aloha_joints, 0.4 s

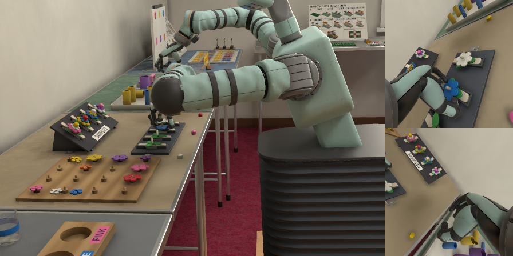R joints 117 98 -81 124 104 -74 68, 548 -266 152, 0 0 -100, 98 18 0, 17, tips 14 18 90, 14 60 91, 6 36 62. L joints 98 48 -72 117 76 -84 93, 531 -8 20, -1 -3 -100, -87 49 0, 27, tips 12 -12 91, 13 -64 92, 5 -38 53. Torso joints 81. Base. Camera 205 1478 453, 15 -95 -28, -99 -14 -4
[1.717, 0.832, -1.257, 2.049, 1.334, -1.473, 1.619, 0.33, 0.012, -0.012, 0.091, 0.013, -0.064, 0.092, 0.005, -0.038, 0.053, 2.041, 1.715, -1.409, 2.163, 1.811, -1.291, 1.194, 0.22, 0.014, 0.018, 0.090, 0.014, 0.060, 0.091, 0.006, 0.036, 0.062, 0.081, 0.000, 0.000, 0.000]

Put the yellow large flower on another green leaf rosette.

[1.726, 0.836, -1.253, 2.049, 1.348, -1.476, 1.617, 0.33, 0.013, -0.012, 0.091, 0.013, -0.067, 0.092, 0.005, -0.037, 0.061, 2.041, 1.715, -1.409, 2.163, 1.811, -1.291, 1.194, 0.21, 0.014, 0.018, 0.090, 0.014, 0.061, 0.091, 0.006, 0.036, 0.062, 0.081, 0.000, 0.000, 0.000]
